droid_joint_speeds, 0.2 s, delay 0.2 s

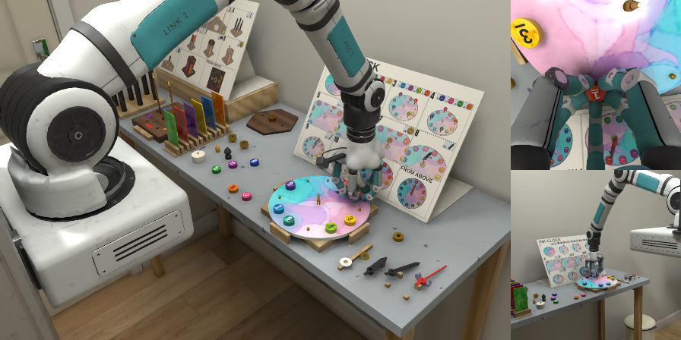R joints -2 59 87 0 34 -24, 642 17 39, 0 0 -100, 90 43 0, 19, tips 0 -18 145, 17 -5 145, 10 14 145, -11 14 145, -17 -6 145. Torso joints 812. Base. Camera -62 -584 721, 48 68 -55, 79 -61 -7

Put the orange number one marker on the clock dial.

[-0.08, -0.17, 0.14, 0.00, 0.03, 0.08, 0.86, 0.000, -0.006, -0.001, 0.000, 0.000, 0.000, 0.001, 0.006, -0.001, -0.005, 0.001, -0.001, -0.006, -0.003, -0.001, 0.001, 0.000, 0.000, 0.00]
